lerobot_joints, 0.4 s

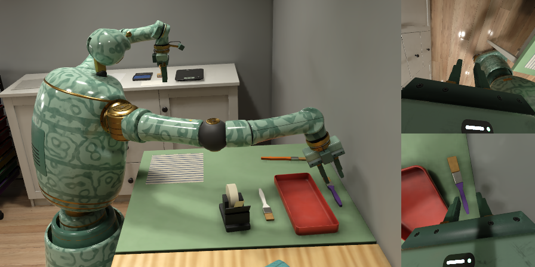R joints 110 64 -89 47 -121 83 -98, 636 -665 61, 33 -21 -92, 79 -48 39, 36. L joints 138 44 -94 105 158 -125 75, 509 202 209, 0 0 -100, -51 -86 0, 27. Torso joints 144. Base. Camera -286 -1426 738, 46 79 -41, 85 -53 -5
{"right_j1.pos": 110.3, "right_j2.pos": 63.8, "right_j3.pos": -89.2, "right_j4.pos": 47.0, "right_j5.pos": -121.4, "right_j6.pos": 82.6, "right_j7.pos": -98.1, "right_grip.pos": 33, "left_j1.pos": 137.6, "left_j2.pos": 44.0, "left_j3.pos": -93.8, "left_j4.pos": 104.6, "left_j5.pos": 157.5, "left_j6.pos": -124.7, "left_j7.pos": 74.9, "left_grip.pos": 25, "t1.pos": 144.2, "forward.pos": 0.0, "left.pos": 0.0, "turn_left.pos": 0.0}

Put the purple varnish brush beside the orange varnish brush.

{"right_j1.pos": 109.5, "right_j2.pos": 61.4, "right_j3.pos": -89.5, "right_j4.pos": 42.7, "right_j5.pos": -120.4, "right_j6.pos": 83.9, "right_j7.pos": -100.1, "right_grip.pos": 29, "left_j1.pos": 137.6, "left_j2.pos": 44.0, "left_j3.pos": -93.8, "left_j4.pos": 104.5, "left_j5.pos": 157.5, "left_j6.pos": -124.7, "left_j7.pos": 74.8, "left_grip.pos": 25, "t1.pos": 144.1, "forward.pos": 0.3, "left.pos": 0.1, "turn_left.pos": 0.0}
